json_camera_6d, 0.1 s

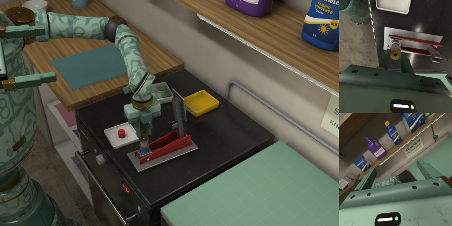R -249 -119 721, 92 -18 35, 33 84 -44, 110. L -88 66 1241, -1 77 64, 91 -26 32, 28. Base. Camera 973, 1 -78 -63
{"right": {"position": [-0.249, -0.119, 0.721], "rotation": [0.219, -0.518, -0.827, 0.331, 0.836, -0.436], "gripper": 0.110}, "left": {"position": [-0.088, 0.066, 1.241], "rotation": [-0.411, -0.586, 0.699, 0.912, -0.258, 0.320], "gripper": 0.028}, "base": [0.000, 0.000, 0.000]}

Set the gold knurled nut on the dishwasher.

{"right": {"position": [-0.249, -0.119, 0.721], "rotation": [0.218, -0.519, -0.827, 0.332, 0.836, -0.437], "gripper": 0.110}, "left": {"position": [-0.088, 0.051, 1.233], "rotation": [-0.396, -0.596, 0.699, 0.918, -0.250, 0.308], "gripper": 0.000}, "base": [0.000, 0.000, 0.000]}
